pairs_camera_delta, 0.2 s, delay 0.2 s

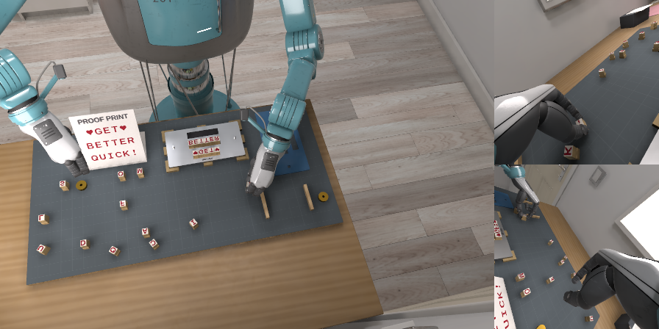R -352 -2 749, -5 43 90, 61 73 -32, 10, tips 15 29 125, 15 64 125, 7 43 74. L 5 51 898, -30 39 87, 8 -90 43, 3, tips 15 -33 124, 16 -58 125, 6 -44 72. Base. Camera 876, 5 -43 -90

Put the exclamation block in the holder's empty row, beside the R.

R: thumb thumb_x=+0 thumb_y=+0 thumb_z=+0 index index_x=+0 index_y=+0 index_z=+0 middle middle_x=+0 middle_y=+0 middle_z=+0 | L: position x=-1 y=-16 z=-24 rotation rx=-0.3 ry=-0.1 rz=-0.3 grip=-3 thumb thumb_x=+1 thumb_y=-13 thumb_z=-4 index index_x=+1 index_y=+12 index_z=-4 middle middle_x=+0 middle_y=+0 middle_z=-5
